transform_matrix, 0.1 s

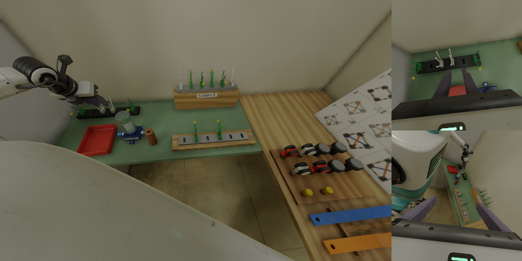R 268 -194 416, 17 80 -57, 92 8 39, 128. L 394 624 134, 46 26 -85, 49 -87 0, 34. Base. Head 24 51. Camera 139 31 529, 57 25 -78, 41 -91 0
right matrix: -0.355 0.919 0.174 0.268 0.593 0.078 0.801 -0.194 0.722 0.388 -0.573 0.416; gripper: 0.128
left matrix: 0.738 0.495 0.459 0.394 0.419 -0.869 0.263 0.624 0.529 -0.002 -0.849 0.134; gripper: 0.034
base: 0.000 0.000 0.000
head: 0.420 0.898

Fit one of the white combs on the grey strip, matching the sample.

right matrix: -0.355 0.919 0.174 0.268 0.594 0.078 0.801 -0.194 0.722 0.387 -0.573 0.416
left matrix: 0.730 0.496 0.469 0.377 0.415 -0.868 0.273 0.668 0.543 -0.005 -0.840 0.133
